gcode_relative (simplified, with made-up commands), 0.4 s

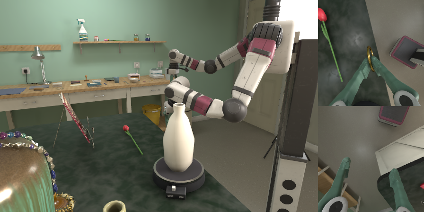R 563 -212 171, 0 0 -100, 0 100 0, 100. L 429 236 86, 27 -21 -94, -71 -71 -5, 0. Camera 120 1103 451, 37 -88 -28, -92 -38 -1

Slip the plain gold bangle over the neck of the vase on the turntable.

T2 G91 G1 X5.3 Y4.7 Z6.1
